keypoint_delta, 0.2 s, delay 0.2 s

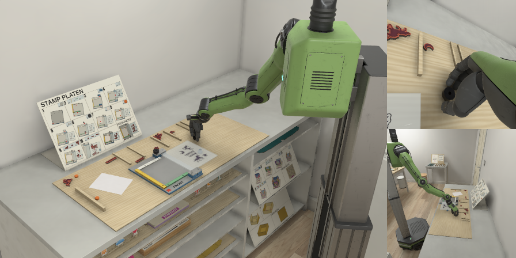R 27 1042 1796, 1 100 0, -29 0 96, 32, tips 15 23 124, 24 70 125, 6 70 126, -10 40 66. Base. Camera 1067, 1 49 87, 100 -2 0

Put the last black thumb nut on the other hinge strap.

R500503500499500505501501496t500502500i500498500m500498500r500500500 B500500500
